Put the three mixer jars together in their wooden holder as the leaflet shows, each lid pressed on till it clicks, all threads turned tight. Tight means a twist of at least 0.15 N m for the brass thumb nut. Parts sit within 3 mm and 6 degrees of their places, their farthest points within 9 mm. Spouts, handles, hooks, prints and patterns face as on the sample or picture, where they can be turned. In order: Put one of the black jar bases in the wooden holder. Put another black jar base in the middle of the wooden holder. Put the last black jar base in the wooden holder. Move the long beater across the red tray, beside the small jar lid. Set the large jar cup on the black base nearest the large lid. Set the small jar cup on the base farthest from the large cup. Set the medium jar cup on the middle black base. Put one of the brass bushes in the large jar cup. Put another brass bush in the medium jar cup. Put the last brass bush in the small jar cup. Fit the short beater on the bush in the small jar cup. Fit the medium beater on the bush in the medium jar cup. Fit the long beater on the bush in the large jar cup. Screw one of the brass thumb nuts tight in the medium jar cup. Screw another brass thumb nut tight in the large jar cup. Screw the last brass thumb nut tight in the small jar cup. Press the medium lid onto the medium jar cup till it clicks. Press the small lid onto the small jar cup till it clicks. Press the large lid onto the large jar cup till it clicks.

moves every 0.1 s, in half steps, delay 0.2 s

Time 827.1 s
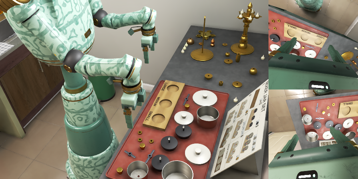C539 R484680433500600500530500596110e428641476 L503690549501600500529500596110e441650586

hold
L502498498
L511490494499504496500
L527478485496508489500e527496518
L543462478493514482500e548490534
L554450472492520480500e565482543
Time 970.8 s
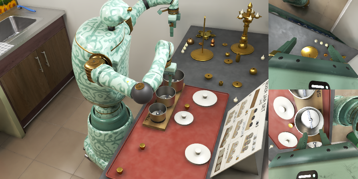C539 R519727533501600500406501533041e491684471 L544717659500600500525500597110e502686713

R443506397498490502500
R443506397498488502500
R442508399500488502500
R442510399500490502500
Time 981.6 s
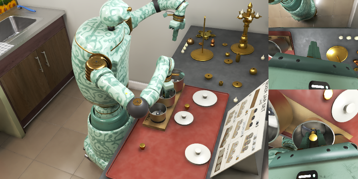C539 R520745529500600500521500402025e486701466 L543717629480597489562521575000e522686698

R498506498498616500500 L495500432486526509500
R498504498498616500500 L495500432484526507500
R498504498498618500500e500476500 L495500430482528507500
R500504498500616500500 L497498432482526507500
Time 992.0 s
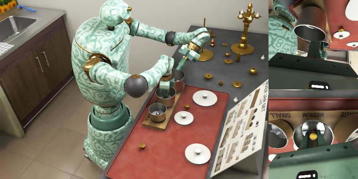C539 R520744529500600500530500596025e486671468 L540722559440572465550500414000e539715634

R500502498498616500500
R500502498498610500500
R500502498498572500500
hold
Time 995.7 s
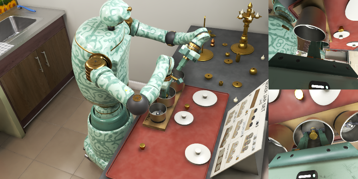C539 R520744529500600500469500405036e486697466 L540722559440572465550500414000e540715634

R500500502500386500500
R500498500500386500500
R498500500500386500500
R498500500500384500500
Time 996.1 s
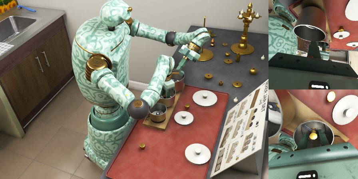C539 R521744529500600500550500413036e486704467 L540722559440572465550500414000e540715634

R500500500500386500500
R500500502500390500500
R500500502500430502500
hold
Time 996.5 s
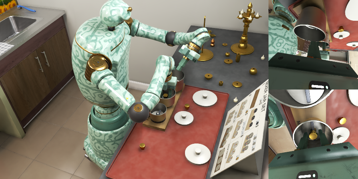C539 R520744529500600500598500478036e486711469 L540722559440572465550500414000e540715634

R500498500500496500500
R498498500500500500464
hold
hold
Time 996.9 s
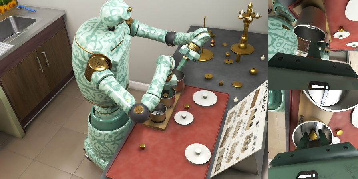C539 R521744529500600500600500510036e486713470 L540722559440572465550500414000e540715634

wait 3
R500502502
R500506502500508500500
R500506500500546500500
R498506500500588500500
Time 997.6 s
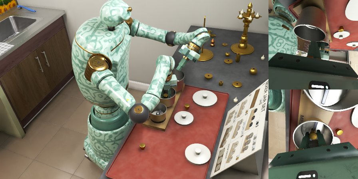C539 R520744529500600500600500509025e486713470 L540722559440572465550500414000e540715634

R498506500500612500500
R498506500500618500500
R498506500498618500500
R498506500498618500500
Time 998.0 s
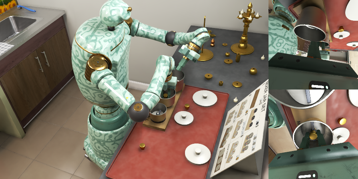C539 R521744529500600500591500459025e486708468 L540722559440572465550500414000e540715634

R498506500498616500500e499474494
R498506500500616500500
R498506500500618500500
R498506500500618502500
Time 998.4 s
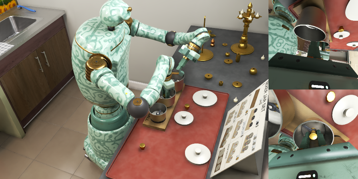C539 R521744529501600500531500405025e486701466 L540722559440572465550500414000e540715634

R498506500498616502500
R498506500498616502500
R498506500498616500500
R498506500500618500500
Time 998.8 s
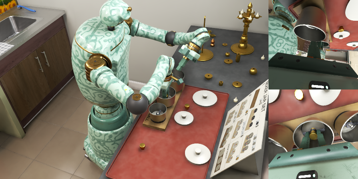C539 R521744529500600500450500413025e486694466 L540722559440572465550500414000e540715634

R498506500500618500500
R498504500500618500500e501478504
R498504500498618500500
R498504500498618500500
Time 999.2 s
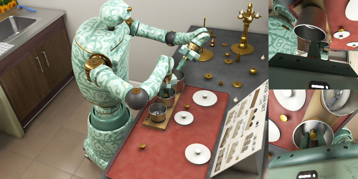C539 R521744529500600500402501478025e486687465 L540722559440572465550500414000e540715634

R498504500500616500500
R500504500500618500500
R500504500500618500500
R500504500498618500500
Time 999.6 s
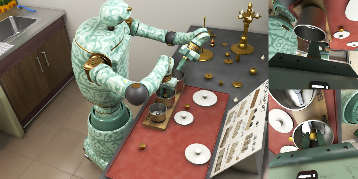C539 R520744529500600500418500558025e486681466 L540722559440572465550500414000e539715634

R500504500498616500500
R500504498498616500500
R500504498498618500500
R500504498498618500500
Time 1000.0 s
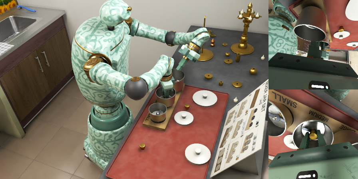C539 R520744529500600500488500599025e486674468 L540722559440572465550500414000e539715634

R498504498498618500500
R498504498498616500500
R498504498498618500500
R498504498498610500500e501472515
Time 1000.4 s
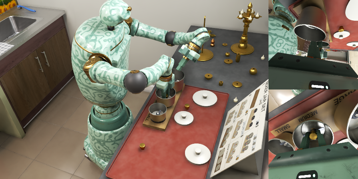C539 R520744529500600500565500576025e486667470 L540722559440572465550500414000e539715634

R498504498498570500500
R498504498498530500500
hold
hold
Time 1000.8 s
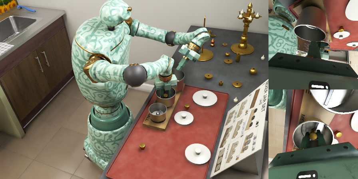C539 R520744529500600500599500515025e486661472 L540722559440572465550500414000e540715634

R498500498
R498498498500500500511
hold
hold
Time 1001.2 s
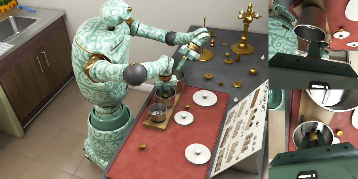C539 R520744529500600500599500512025e486661473 L540722559440572465550500414000e540715634

hold
R500498502500494500500
R500498502500458500500
R500500500500420500500
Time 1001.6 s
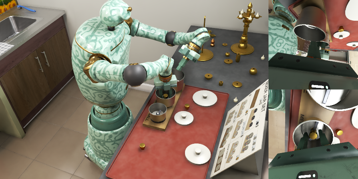C539 R520744529500600500599500513036e485661472 L540722559440572465550500414000e540715634

R498500500500400500500
R500500500500398502500 L498500498
R500500500500398502500 L493500482
R500500500502398500500 L488500465
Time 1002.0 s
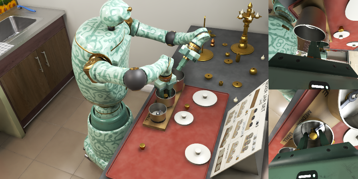C539 R520744529500600500577500564036e486665470 L540722559440572465550500414000e540715634

R498500500502396500500 L483504442
R498500500500402500464 L480512425
R498500502500438500500 L476526422
R498500502500476500500 L475538430
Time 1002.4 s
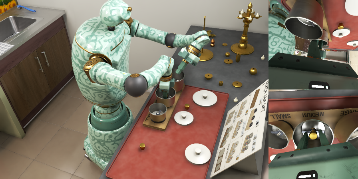C539 R521744529500600500513500599036e486671468 L538723550440572465550500413000e539715628

R500500500 L475544448
L478544467
L485534483
L489520492
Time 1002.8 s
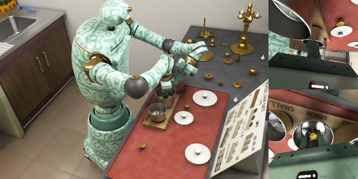C539 R520744529500600500494500600025e486673468 L533731537439572466550501413000e534718615

L494508497
hold
hold
R500502500 L494504499
R500506500500508500500 L494506497
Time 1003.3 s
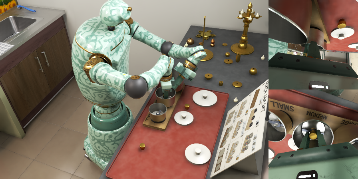C539 R520744529500600500495500600025e486673468 L531734535440572465550500414000e532721614

R500506500500546500500
R500506500500588500500 L494506497
R500506500500610500500
R500506500500616500500e502476511
R500506500498618500500
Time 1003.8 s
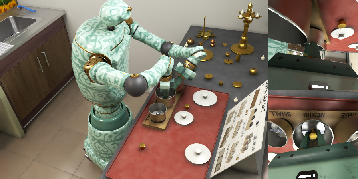C539 R520744529500600500525500597025e486671468 L531734535440572465550500414000e532721614

R500506500498610498500
R500504500500572498500 L494506499
R502504502500530498500
R502504502
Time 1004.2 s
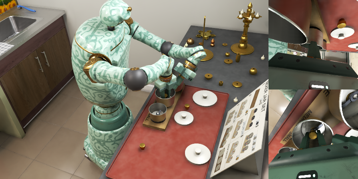C539 R520745529499600499587501550026e486664471 L531734535440572465550500414000e532721614

hold
hold
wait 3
L503488507
L513470517e511484508
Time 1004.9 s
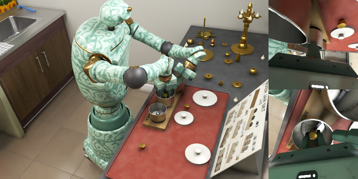C539 R520745529500600499592500539025e486663471 L531734535440572465551500414000e532721614

L525450541
L530444565
L530454587
L527472593
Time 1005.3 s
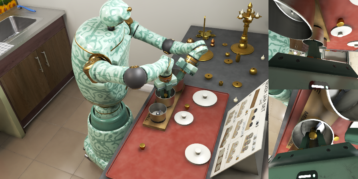C539 R520745529500600500592500538025e486663471 L534727541440572465551500414000e534719616

L520486575
L512494551500500500540
L506498542503500496500
L503498547505500493500
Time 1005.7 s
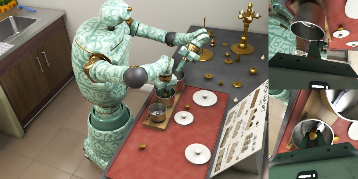C539 R520745529500600500592500538025e486663471 L539722557440572464551500414000e540715632

L503496570509500487500
L502494592511500484500
L504494607514500480500e504460603
L503494611514500480500e497450609
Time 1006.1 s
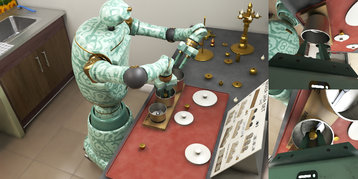C539 R520745529500600500592500538025e486663471 L540722569446577467551500414040e541713642

R500500502 L503496613514498480500
R501496504 L504496613514498480500e478452604
L504496613516500479500e470450600
L504494615514500478500e463448597
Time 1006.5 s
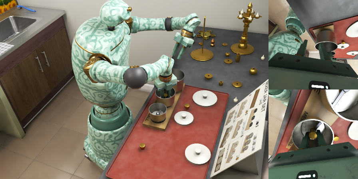C539 R520745529500600500592500538025e486663471 L541721592458587474553500415040e540705664

R500496502502492500500 L502496615514498480500e453454595
R500496502502484500500 L504498615514498480500e446456589
R500498502500486500500 L504496615514500478500e439464584
R498498500500494498511 L502496615514500478500
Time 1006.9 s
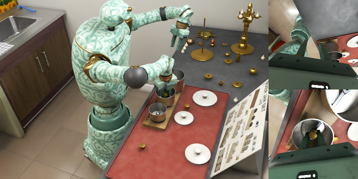C539 R521744529500600500591500542025e486663472 L542720615472594483554501416040e532696685

L504498615514498478500
R498496500500500500500 L504498613514498478500
R498484500 L505498609514498480500
R500466502 L503498598512498482500
